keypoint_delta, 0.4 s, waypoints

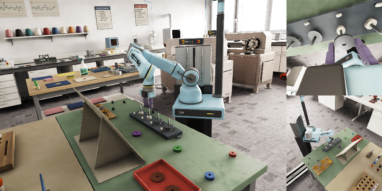R 10 379 1037, 0 100 0, -53 0 85, 47. Base. Camera 481, -2 29 96, 100 8 0

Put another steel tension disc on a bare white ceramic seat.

R500505500495500506504500492
